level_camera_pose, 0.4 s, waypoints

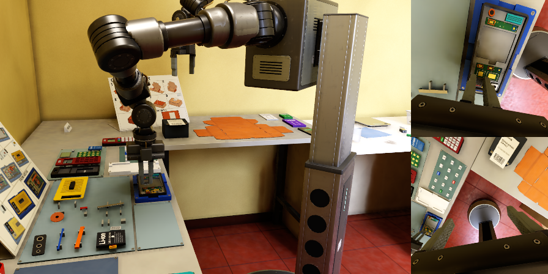R -90 141 1510, 0 100 0, 54 0 84, 110. L -176 428 1033, 0 100 0, 97 0 23, 15. Base. Camera 476, 0 27 96, 100 -2 0
R478535628500600500554500584110 L456607508500600500597500523015 B500500500

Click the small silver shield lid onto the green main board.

R477535627 L456611509500600500597500523000
